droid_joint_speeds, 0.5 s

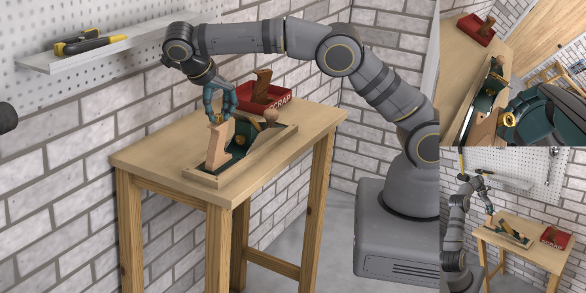R joints -9 41 -7 56 -21 110 135, 502 -33 143, 0 0 -100, -70 -72 0, 18, tips 13 24 104, 20 54 105, 5 54 105. Torso joints 442. Base. Camera 247 1173 669, 18 -88 -44, -98 -22 3

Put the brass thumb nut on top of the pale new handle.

[0.02, -0.64, 0.26, 0.97, -0.53, -0.93, -0.87, 0.69, -0.001, -0.027, 0.005, 0.002, 0.014, 0.002, 0.000, 0.013, 0.002, 0.002, 0.000, 0.000, 0.000]
